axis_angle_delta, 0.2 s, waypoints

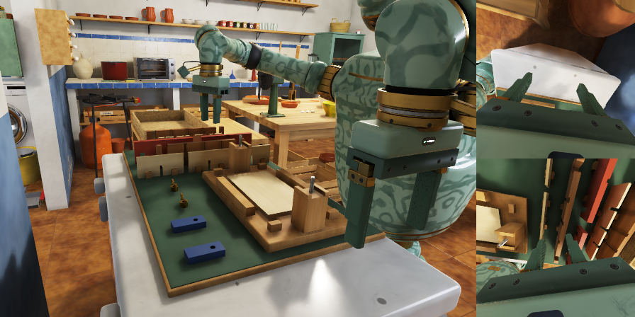R 510 -253 161, -1 0 -100, 47 -88 -1, 40. L 469 394 165, -1 0 -100, 100 9 -1, 88. Base. Camera 741 632 347, -32 -89 -32, -94 33 4

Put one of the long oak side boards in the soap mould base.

right position: 1.2 -1.4 -2.1; rotation: 0.00 0.00 -1.00 15.5
left position: 0.0 0.0 0.0
base: 0.0 0.0 0.0
